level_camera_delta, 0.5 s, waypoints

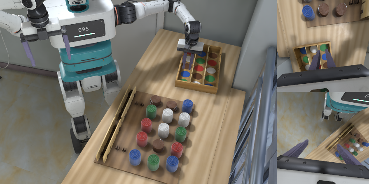R -346 687 821, 0 100 0, 96 0 29, 128. L 271 1002 1130, 1 100 1, -96 0 27, 22. Base. Camera 1935, 0 73 68, 100 0 0

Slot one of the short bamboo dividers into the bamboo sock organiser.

R500500500 L390487342499501501500 B500500500
